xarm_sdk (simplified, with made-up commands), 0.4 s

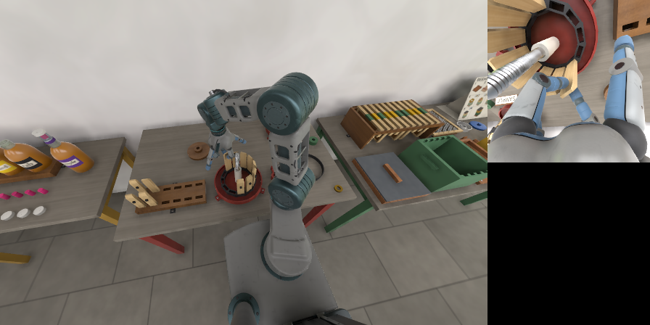R 493 127 172, 5 -11 -99, 88 47 -1, 6, tips 0 -13 157, 105 0 153, 0 12 157, -105 0 153. Base. Head -12 54. Camera 12 148 761, 58 -12 -81, -21 -98 0
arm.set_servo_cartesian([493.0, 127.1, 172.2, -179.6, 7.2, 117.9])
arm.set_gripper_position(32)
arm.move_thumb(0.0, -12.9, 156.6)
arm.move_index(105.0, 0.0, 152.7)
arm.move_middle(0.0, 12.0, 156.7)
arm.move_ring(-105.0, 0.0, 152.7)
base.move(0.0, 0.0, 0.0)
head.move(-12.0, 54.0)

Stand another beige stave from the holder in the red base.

arm.set_servo_cartesian([493.1, 126.7, 154.2, -179.7, 7.2, 117.9])
arm.set_gripper_position(0)
arm.move_thumb(0.0, 0.2, 149.5)
arm.move_index(104.9, 0.0, 152.8)
arm.move_middle(0.0, -9.8, 142.8)
arm.move_ring(-104.9, 0.0, 152.8)
